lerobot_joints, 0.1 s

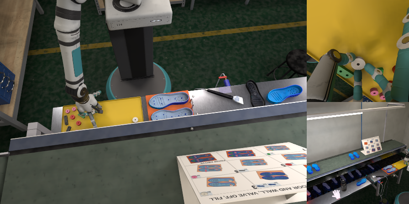R joints 33 54 104 0 23 63, 482 -269 19, 0 0 -100, -10 -99 0, 28, tips 0 -21 147, 113 -37 129, 13 18 147, -13 18 147, -111 -36 131. Torso joints 764. Base. Camera 962 5 1035, -43 6 -90, 14 99 0
{"j1.pos": 32.6, "j2.pos": 53.6, "j3.pos": 103.7, "j4.pos": 0.3, "j5.pos": 22.6, "j6.pos": 63.0, "grip.pos": 18, "thumb_x.pos": 0.0, "thumb_y.pos": -21.1, "thumb_z.pos": 146.9, "index_x.pos": 112.9, "index_y.pos": -36.8, "index_z.pos": 129.1, "middle_x.pos": 13.1, "middle_y.pos": 18.1, "middle_z.pos": 146.7, "ring_x.pos": -12.9, "ring_y.pos": 18.2, "ring_z.pos": 146.7, "little_x.pos": -111.1, "little_y.pos": -36.1, "little_z.pos": 130.8, "t1.pos": 763.8, "forward.pos": 0.0, "left.pos": 0.0, "turn_left.pos": 0.0}

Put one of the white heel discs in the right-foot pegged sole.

{"j1.pos": 32.5, "j2.pos": 53.5, "j3.pos": 103.8, "j4.pos": -0.1, "j5.pos": 22.5, "j6.pos": 63.5, "grip.pos": 7, "thumb_x.pos": 0.0, "thumb_y.pos": -16.1, "thumb_z.pos": 143.9, "index_x.pos": 109.9, "index_y.pos": -35.8, "index_z.pos": 132.1, "middle_x.pos": 11.0, "middle_y.pos": 15.1, "middle_z.pos": 144.7, "ring_x.pos": -11.9, "ring_y.pos": 16.1, "ring_z.pos": 144.7, "little_x.pos": -109.1, "little_y.pos": -36.1, "little_z.pos": 131.8, "t1.pos": 763.6, "forward.pos": 0.0, "left.pos": 0.0, "turn_left.pos": 0.0}
